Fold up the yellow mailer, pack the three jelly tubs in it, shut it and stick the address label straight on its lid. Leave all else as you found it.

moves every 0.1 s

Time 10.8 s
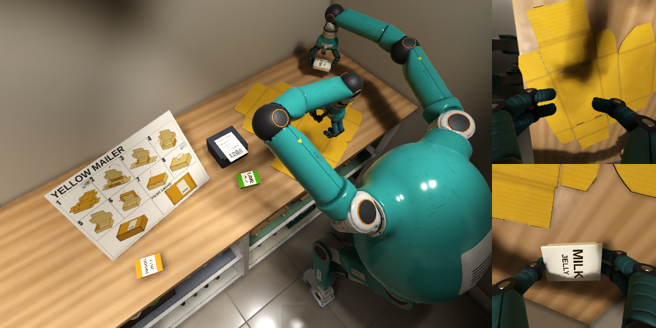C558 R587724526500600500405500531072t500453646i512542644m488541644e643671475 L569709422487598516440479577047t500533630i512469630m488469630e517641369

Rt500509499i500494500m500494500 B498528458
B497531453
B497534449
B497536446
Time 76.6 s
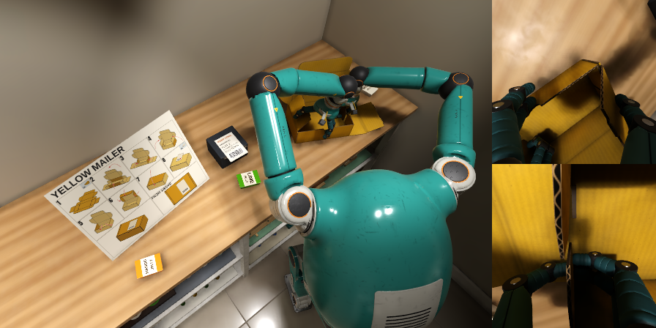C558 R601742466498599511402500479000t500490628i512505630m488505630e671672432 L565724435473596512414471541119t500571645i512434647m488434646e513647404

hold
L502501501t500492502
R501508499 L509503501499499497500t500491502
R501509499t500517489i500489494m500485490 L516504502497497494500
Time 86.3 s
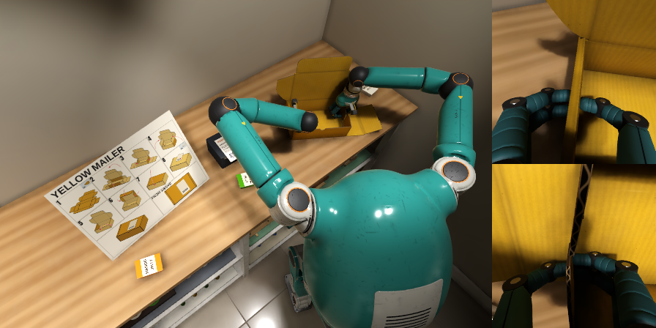C558 R601742466498599511402500479000t500490627i512505630m488505629e671672432 L546737452488574566598500518008t500514629i512490629m488489630e486664398

L505500490500501500500t500485489i500511494
L504501494
L502501498
Lt500484488i500512494m500513493
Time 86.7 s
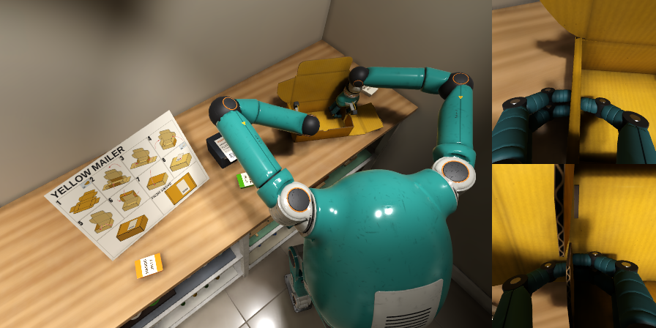C558 R601742466497599511402500479000t500490627i512505630m488505629e671672432 L547737449489574566599500517007t500514629i512490629m488490629e486664398

hold
hold
L501504502
L501508503
L501511504499501500500
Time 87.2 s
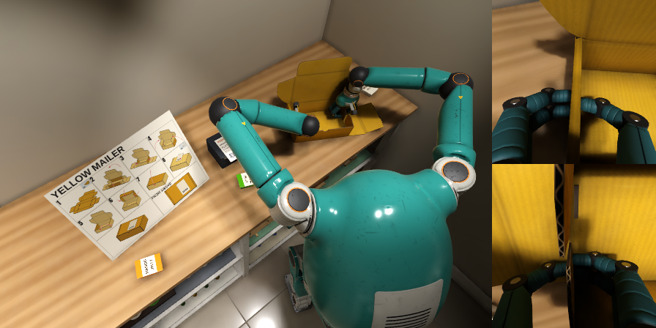C558 R601742466498599512402500479000t500490627i512505630m488505629e671672432 L547738449488574567599500517007t500514629i512490628m488490629e486665398

L500515504
L500518504
L500521504
L500523503498500501500t500487492i500512494m500513494
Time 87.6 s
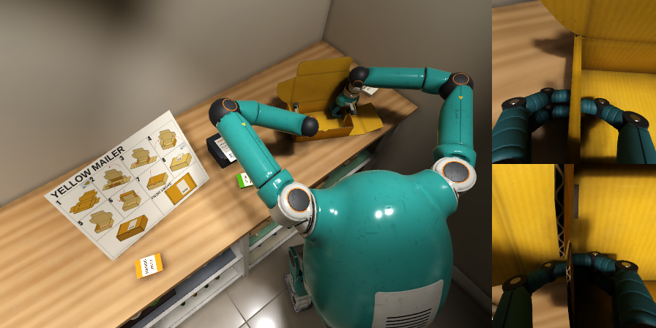C558 R601742466497599512402500479000t500490627i512505630m488505629e671672432 L547739449489573567599500516006t500512626i512489629m488489629e486667399

L500523502498500502500
L500523502
hold
hold
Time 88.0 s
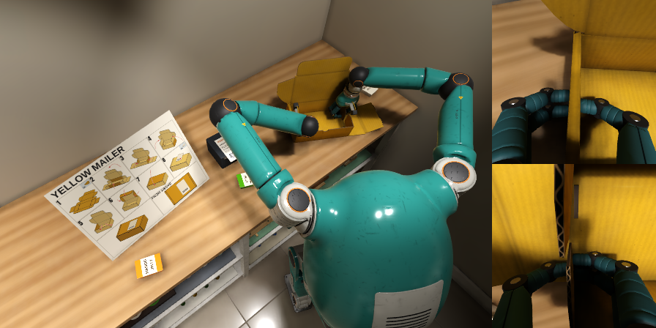C558 R601742466498599512402500479000t500490627i512505630m488505629e671672432 L547740449489574566599500516006t500512625i512489629m488489629e486667399

hold
hold
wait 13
L500520502t500494497i500507497m500507497
Lt500500499i500501500m500501500
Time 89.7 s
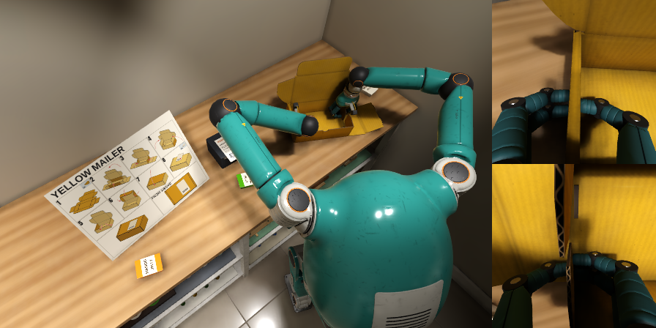C558 R601742466498599512402500479000t500490627i512505630m488505629e671672432 L547740449489575565599500516006t500512626i512489629m488489629e486667399

L500519502t500501500i500499500m500499500
L499518502
hold
hold
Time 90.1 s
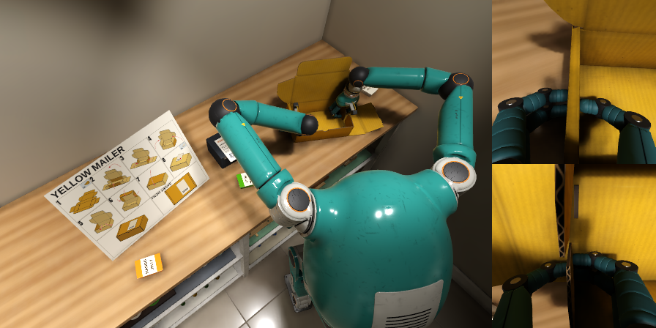C558 R601742466497599512402500479000t500490627i512505630m488505629e671672432 L548741449491577563599500515010t500514626i512486629m488486630e486667399

Lm500502499
Li500502499
hold
Li500503499m500503499
hold
Lt500498499
Li500503499m500503499
hold
Lt500499502i500502500
L498517504t500493499i500506498m500507497
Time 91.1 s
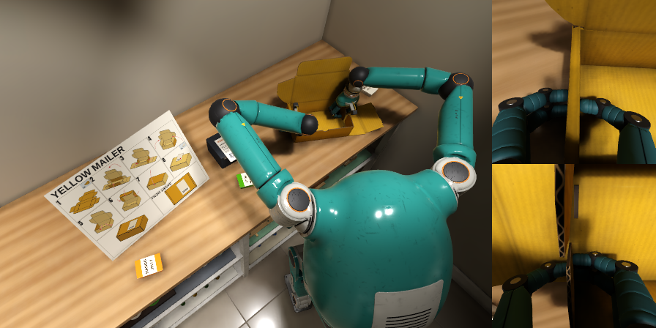C558 R601742466498599512402500479000t500490627i512505630m488505629e671672432 L548741449491577563599500515010t500514626i512487629m488487630e486667399

L498518504t500488495i500511495m500511494
L498520503t500486492i500512493m500513493
L498521503t500486492i500513493m500514493
hold
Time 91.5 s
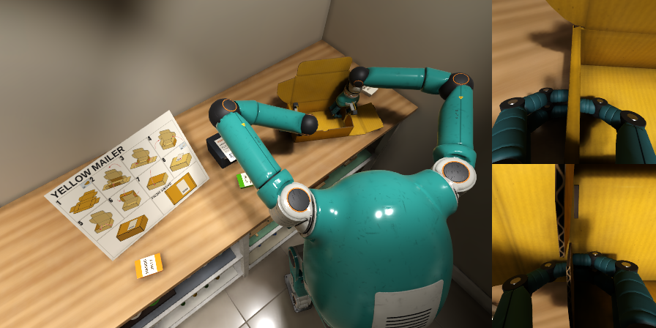C558 R601742466498599512402500480000t500490627i512505630m488505629e671672432 L548741449491577563599500515005t500510626i512488629m488488629e486667399

Li500514493m500514493
hold
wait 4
L499517503t500494496i500507497m500508497e507509508
L499513503t500501500i500501500m500501500e507506507
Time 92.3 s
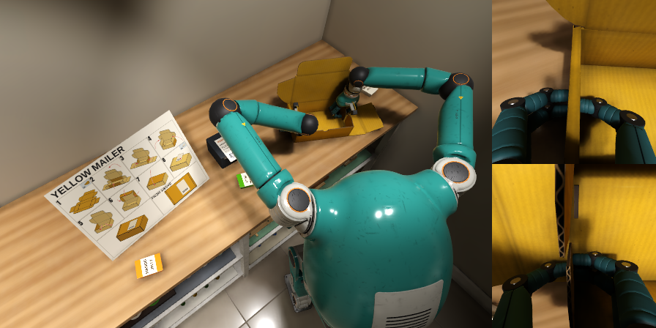C558 R601742466498599512402500480000t500490627i512505630m488505629e671672432 L548741449490577563599500515004t500510627i512488629m488488630e486666399

L500509503t500502500i500499500m500499500e506504506
L500505503t500503500i500497500m500497500
L500501503t500503500i500496500m500496500
L501497503t500506501i500495500m500495500
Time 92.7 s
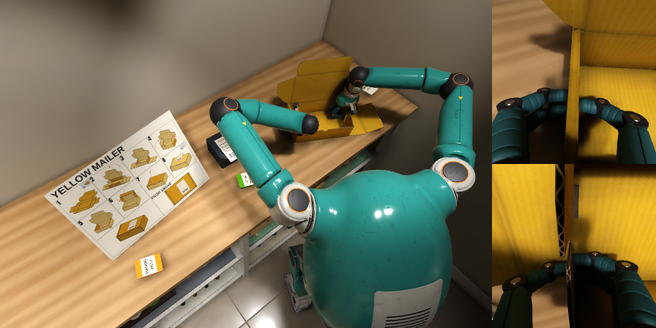C558 R601742466498599511402500480000t500490627i512505630m488505629e671673432 L548740449489576564599501515012t500513627i512485630m488485630e487666399

L501498503
L500500502t500505502i500498501
hold
hold
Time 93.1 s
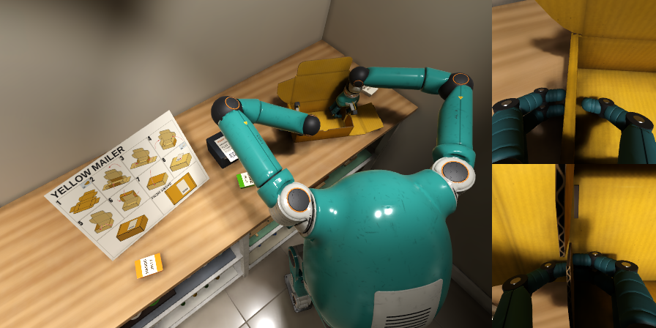C558 R601742466498599511402500480000t500490627i512505630m488505629e671672432 L548739450488574566599502516020t500519629i512482630m488481630e488665399

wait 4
L500502500
hold
hold
hold
L498501507
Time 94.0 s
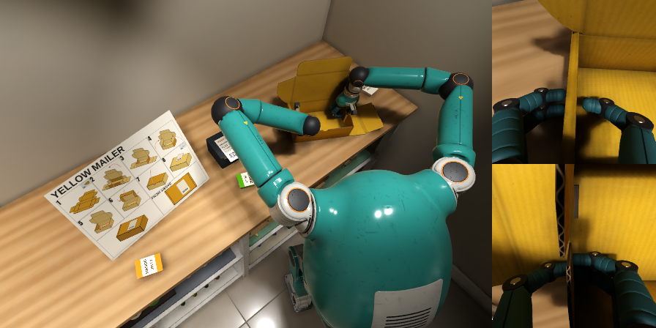C558 R601742466498599511402500480000t500490627i512505630m488505629e671672432 L548740450488575566599502516020t500519629i512482631m488481630e488666399

L497501512500501499500
L497501514
Rt500513493i500489494m500490494 L497501513501501499500t500495500i500504500m500504500
R501510499t500504498i500496498m500496498 L498501509t500494500i500505500
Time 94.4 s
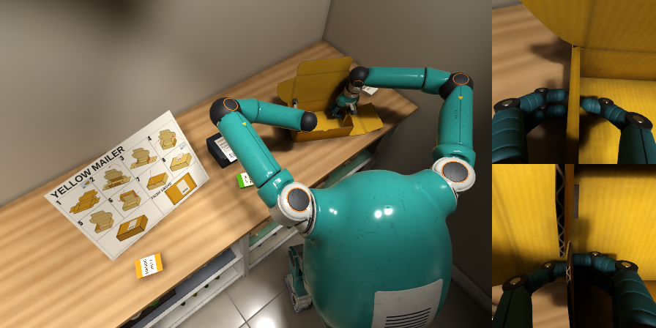C558 R601742466498599511402500480000t500490627i512505630m488505629e671672432 L547739454489574566599501515019t500518629i512482631m488482630e487666399

R501508499t500499500i500501500m500501500 L499501505i500505500m500504500
R501507499t500498500i500502500m500502500 Lt500497500i500505500m500504500
R501504500t500496501i500504501m500504501 Lt500498500i500505500m500504500
R500495500t500496500i500505501m500504500 Lt500498500i500505500m500504500
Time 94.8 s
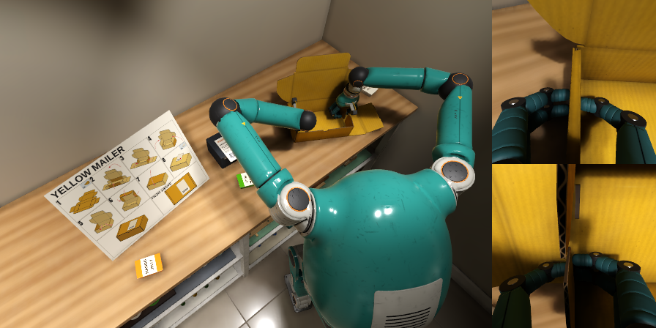C558 R602743466498599511402500479004t500486628i512506629m488507630e671673432 L546739456490574566599500515008t500513629i512488631m488487630e486666399

R500485500t500487502i500516501m500515500e500490498 Lt500502500i500500499m500504500
R502469500500500501500t500480503i500523501m500519501e503482495 Lt500501500i500501499m500500501
R506459499499500502500t500484502m500520501 L500502500t500494496i500506496m500504497
R517461496498500504500t500491500i500514501m500514501 Lt500486491i500511494m500509494
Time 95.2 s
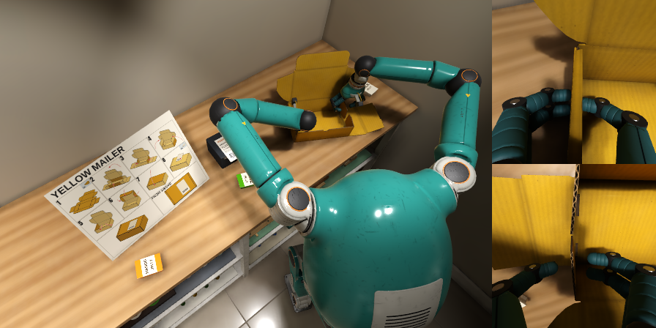C558 R603729465496599510402498479042t500468630i512527631m488526631e673667430 L546740456490574566599500515006t500512629i512490630m488489630e486666399

R530469493496501506500 L500502500t500483488i500514492m500513492
R541479491495502509500i500503500 L500504500500500500500t500485490
R547486491494502511500 L500506500t500484490i500514492
R547499494493501511500 L500508500
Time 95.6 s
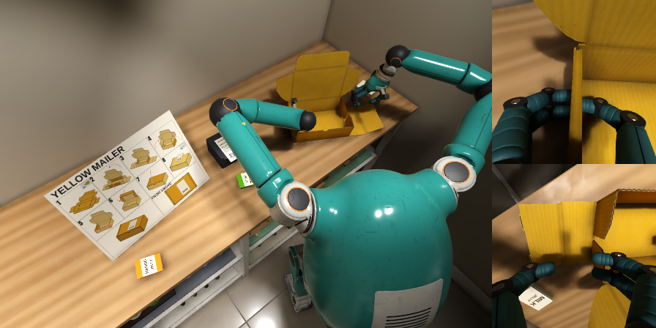C558 R618720462484599504403485482048t500467629i512532631m488531631e692665420 L547740456490574566599500515004t500511628i512490630m488490629e486667399

R544512498493501510500e536507473 L500510500m500513493
R536525502494502509500 L500511500t500485490i500515492
R527533504496502507500
R515538503497501504500
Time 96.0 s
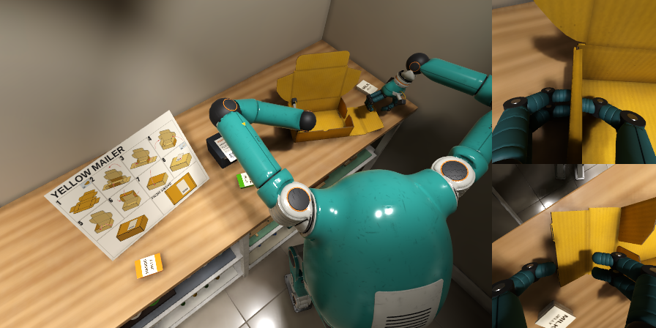C558 R635731462470595496406470486048t500467629i512532631m488531631e704670411 L547740456490574566599500515004t500511628i512490630m488490629e486667399

R506536501
R501523501
hold
hold
R500501501
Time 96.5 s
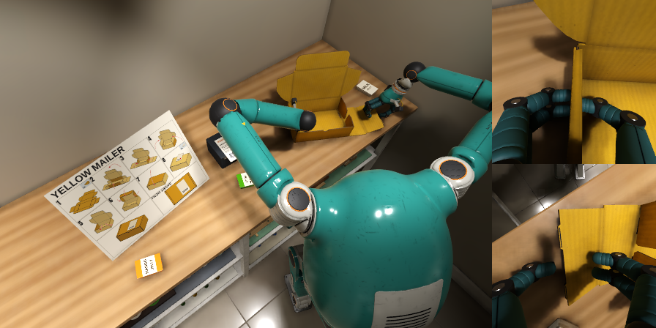C558 R636739462469595495406469486048t500467629i512532631m488531631e705673411 L547740456490574566599500515004t500511628i512490630m488490629e486667399

R499502501
R495504500
R490506499
R485500498
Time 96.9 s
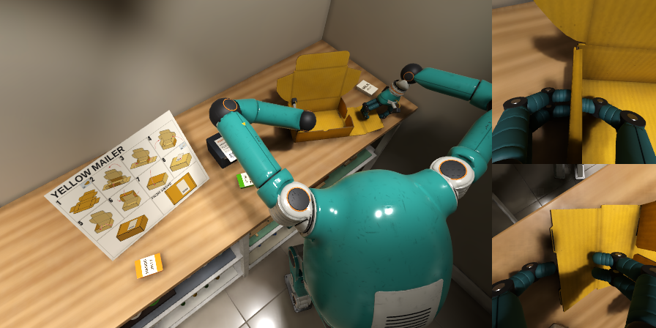C558 R633741461470595495406469486048t500467629i512532631m488531631e704674412 L547740456490574566599500515004t500511628i512490630m488490629e486667399

R483491498
R482481499500501502500
R482475499500501503500e495490502
R481474497499500503500
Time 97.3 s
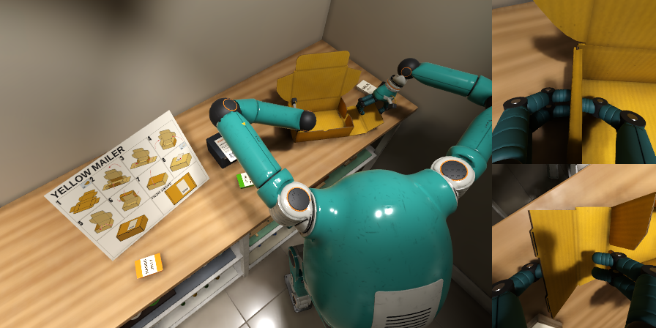C558 R625732460467594496407467487048t500467629i512532631m488531631e702672414 L547740456490574566599500515004t500511628i512490630m488490629e486667399

R479476496499499503500
R477478495499500504500
R475480495499500504500
R472483495499500504500t500502500
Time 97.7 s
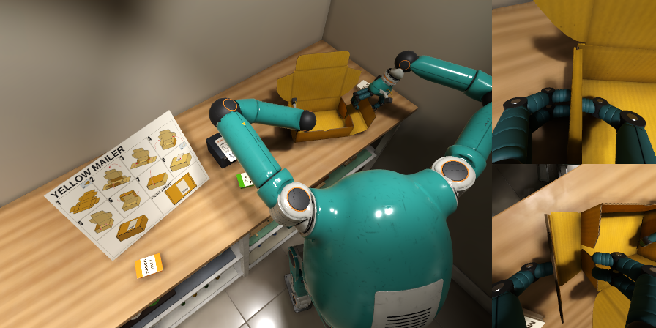C558 R615722457462592495409462487049t500466629i512532631m488531631e698669416 L547740456490574566599500515004t500511628i512490630m488490629e486667399

R470487495500500504500
R469490493500500504500e488495508
R468493492499500503500t500502500e484494510
R468496491499500501500
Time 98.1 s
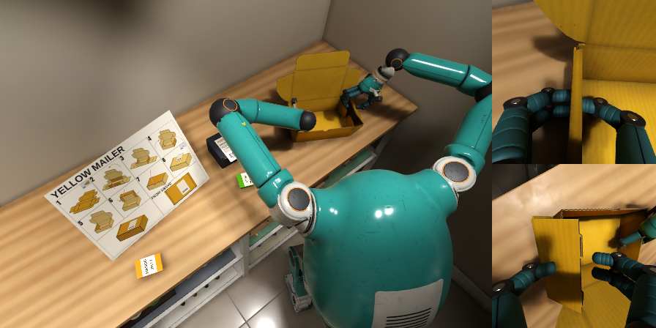C558 R602717454458591494410458487047t500468629i512532631m488531631e693667420 L547740456490574566599500515004t500511628i512490630m488490629e486667399

R469499489500500498500
R468503491501500495500
R468506494501502492500t500500501
R473510499502509492500
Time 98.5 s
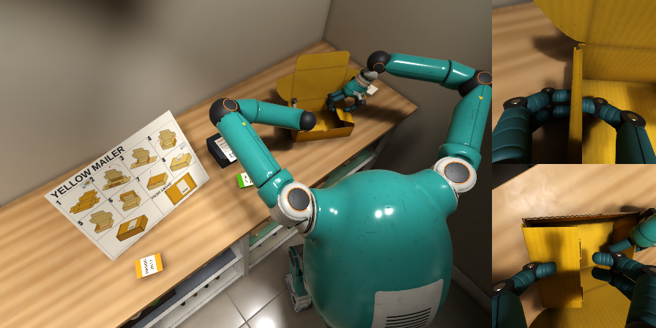C558 R589718450466594496407466489047t500468629i512532631m488531631e681665426 L547740456490574566599500515004t500511628i512490630m488490629e486667399

R480512503504519492500t500500501e475488507
R489512506504529493500e479485503
R495509507504537494500t500499501e483485501
R500506506503540495500e485486500
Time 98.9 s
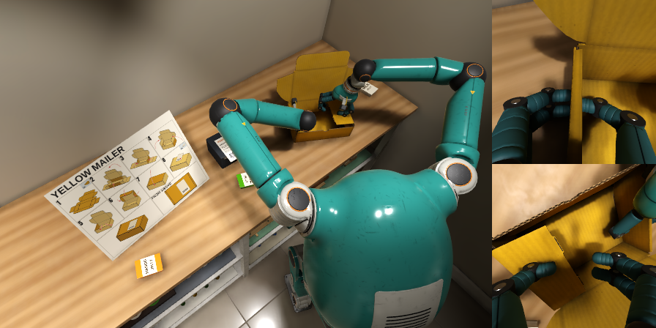C558 R585722452479597515408476530047t500468630i512532631m488531631e671659428 L547740456490574566599500515004t500511628i512490630m488490629e486667399

R504505505501541496500e485486499
R507504505499542497500
R508503506498542499500
R509502506498542502500t500499501
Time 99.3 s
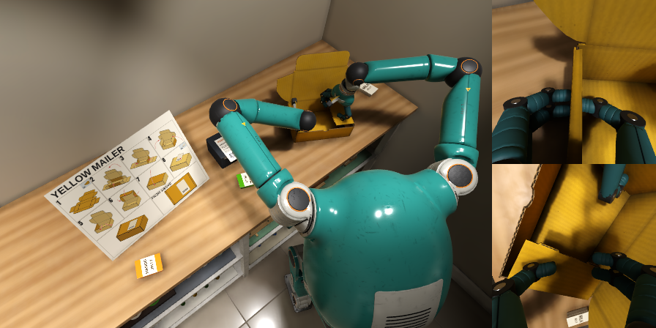C558 R588723454494597521441479578047t500468629i512532631m488531631e665655428 L547740456490574566599500515004t500511628i512490630m488490629e486667399

R510502506497542504500t500498501e499495498
R511501506497541507500e504496497
R511501505499540508500t500498502e508496496
R512501503502540509500
